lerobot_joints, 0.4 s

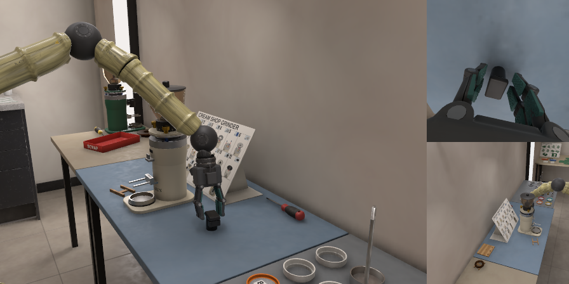R joints 115 -13 -33 84 35 -43 65, 837 -401 55, -3 -21 -98, 99 -12 0, 54. Torso joints 605. Base. Camera 340 -1403 594, 44 86 -27, 89 -46 -1
{"j1.pos": 114.9, "j2.pos": -13.4, "j3.pos": -33.1, "j4.pos": 84.1, "j5.pos": 35.3, "j6.pos": -42.5, "j7.pos": 65.3, "grip.pos": 48, "t1.pos": 605.1, "forward.pos": 0.0, "left.pos": 0.0, "turn_left.pos": 0.0}

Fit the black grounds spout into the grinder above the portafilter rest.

{"j1.pos": 114.9, "j2.pos": -13.4, "j3.pos": -33.2, "j4.pos": 84.0, "j5.pos": 35.4, "j6.pos": -42.7, "j7.pos": 65.6, "grip.pos": 14, "t1.pos": 605.0, "forward.pos": -0.1, "left.pos": 0.0, "turn_left.pos": 0.0}
